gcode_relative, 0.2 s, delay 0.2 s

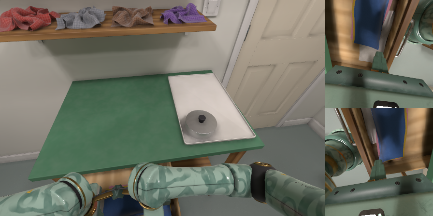R 263 -1 825, -1 0 -100, 100 1 -1, 0. L 265 163 823, 1 -1 -100, -100 -1 -1, 0. Base. Head -8 45. Camera 148 -11 1373, 70 -10 -71, -14 -99 0

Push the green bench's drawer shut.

T2 G91 G1 X-34.3 Y0.1 Z-8.2
